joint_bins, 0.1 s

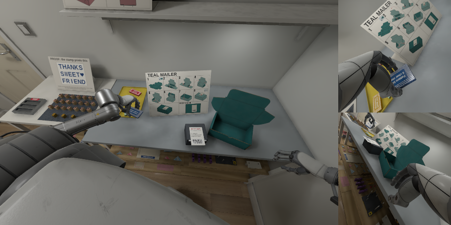R joints 21 76 -45 104 120 -29 -62, 536 -361 85, 15 24 -96, 50 82 28, 28, tips 15 28 134, 26 72 135, 7 72 135, -11 43 71. L joints -19 59 -7 128 28 -57 39, 444 464 114, 2 0 -100, -100 -5 -2, 53, tips 13 -14 134, 26 -83 135, 7 -83 136, -11 -47 60. Torso joints 826. Base. Head 28 52. Camera 119 35 718, 54 29 -79, 47 -88 0

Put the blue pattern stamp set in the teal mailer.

128 128 128 128 128 128 128 68 128 128 128 128 128 128 128 128 128 128 128 128 139 128 117 130 129 125 122 94 128 128 128 128 128 128 128 128 128 128 128 128 128 128 128 128 128 128
